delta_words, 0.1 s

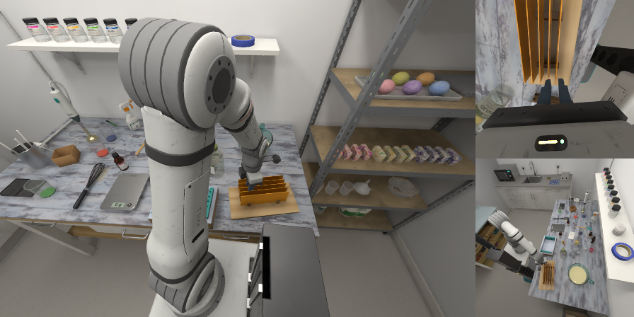R 49 594 403, -1 100 0, 26 0 -97, 14. Base. Head -84 47. Camera 757, 0 73 68, 100 0 0

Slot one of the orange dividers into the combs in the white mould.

R right 39 down 7 away 1 cw 7 tipright 1
